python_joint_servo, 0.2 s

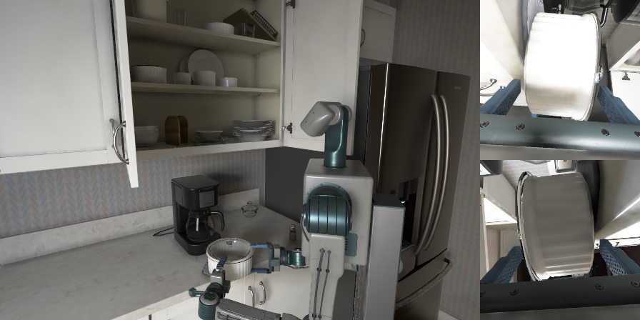R joints -41 -8 124 100 -23 -17, 374 -146 60, 95 31 0, 0 0 -100, 110. L joints -1 -7 98 82 -86 7, 462 -14 58, 10 -100 0, 0 0 100, 110. Torso joints 927. Camera 86 943 712, 30 -94 -17, -95 -30 -1
right.servo_j([-0.710, -0.134, 2.171, 1.737, -0.403, -0.293])
right.gripper.move(0.110)
left.servo_j([-0.023, -0.125, 1.715, 1.438, -1.492, 0.115])
left.gripper.move(0.110)
torso.move(0.927)

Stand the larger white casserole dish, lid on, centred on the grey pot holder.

right.servo_j([-0.751, -0.115, 2.194, 1.803, -0.400, -0.343])
left.servo_j([-0.025, -0.086, 1.733, 1.476, -1.488, 0.131])
